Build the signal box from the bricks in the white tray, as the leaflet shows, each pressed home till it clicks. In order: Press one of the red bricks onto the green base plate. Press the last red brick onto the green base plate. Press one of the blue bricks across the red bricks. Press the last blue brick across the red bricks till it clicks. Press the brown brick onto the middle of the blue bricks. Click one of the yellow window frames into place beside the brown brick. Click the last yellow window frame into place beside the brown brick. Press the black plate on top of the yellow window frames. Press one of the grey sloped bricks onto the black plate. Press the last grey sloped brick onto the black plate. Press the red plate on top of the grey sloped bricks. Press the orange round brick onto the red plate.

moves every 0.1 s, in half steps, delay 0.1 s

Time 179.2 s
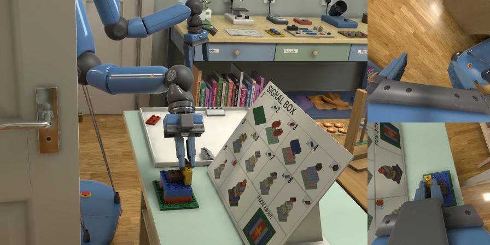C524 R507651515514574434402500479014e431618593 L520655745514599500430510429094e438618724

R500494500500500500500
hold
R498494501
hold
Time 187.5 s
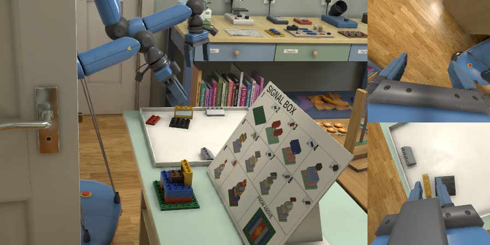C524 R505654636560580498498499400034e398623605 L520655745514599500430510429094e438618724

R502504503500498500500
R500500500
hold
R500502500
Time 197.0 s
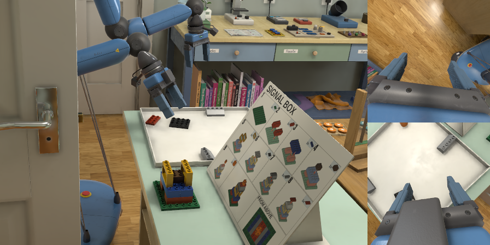C524 R500650601556580478464500407082e389622608 L520655745514599500430510429094e438618724

R515548605500466500500
R516550580502474499500
R514544548503484501500
R512536523503492501500
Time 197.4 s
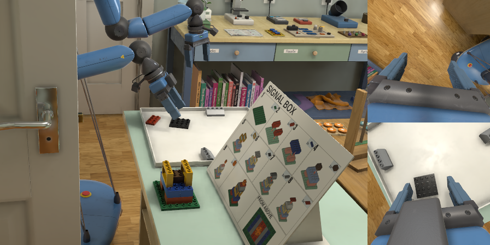C524 R502660622560580491486499401082e391622604 L520655745514599500430510429094e438618724

R507520507
R503506501
hold
hold
R503508501
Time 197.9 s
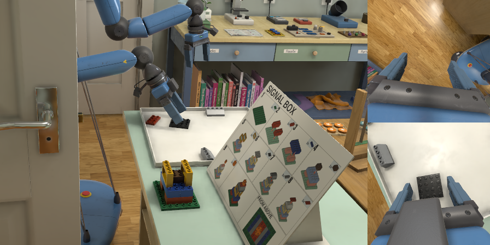C524 R504664623560580493488500401082e393622605 L520655745514599500430510429094e438618724

R506518501
R507520500
R506518498500500500460
R502512499500500500460
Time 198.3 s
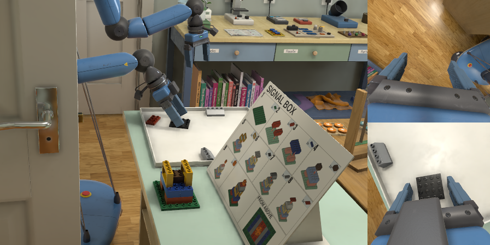C524 R505667624560580493488500401082e393622605 L520655745514599500430510429094e438618724

R500504500500500500460
hold
R500500500500500500460
R500500500500500500460
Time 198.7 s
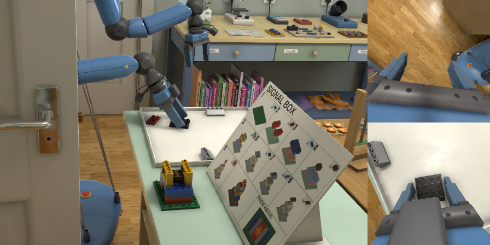C524 R505669623560580493488500401063e394622605 L520655745514599500430510429094e438618724

R500500500500500500490
R500500500500500500490
R500500500500500500490
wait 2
R500482500
R500462496
R500442474500496500500
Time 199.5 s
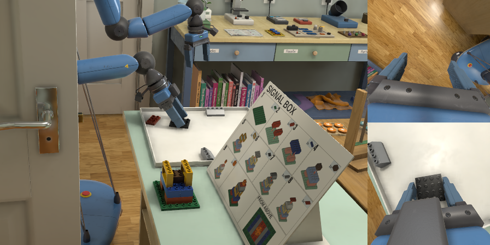C524 R505667623560580493488500401063e394622605 L520655745514599500430510429094e438618724

R499430446500494500500
R497432414500492500500
R497444391500490500500
R496454379499490498500
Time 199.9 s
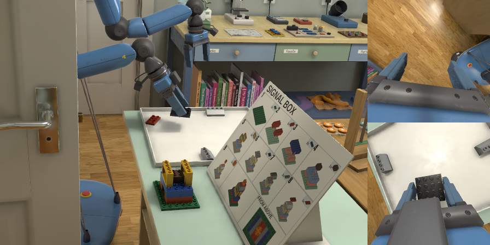C524 R505653612560580496492501400063e392622607 L520655745514599500430510429094e438618724

R497462373497490499500
R496470372498490501500
R498476371498490501500
R498482371500490500500
